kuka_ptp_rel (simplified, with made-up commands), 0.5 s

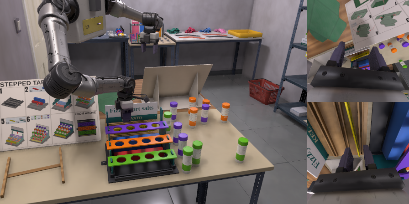R joints 41 48 -87 116 45 -76 38, 334 -202 108, 0 -1 -100, 58 -81 0, 28. L joints 58 50 -69 140 73 -102 -13, 330 189 349, 0 0 -100, 99 -13 0, 60. Torso joints 533. Base. Camera 752 -1194 695, -25 87 -42, 96 28 2

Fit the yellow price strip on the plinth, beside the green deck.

R: PTP_REL {A1 -0.99, A2 -0.88, A3 -0.45, A4 -1.26, A5 -1.21, A6 0.84, A7 0.29}
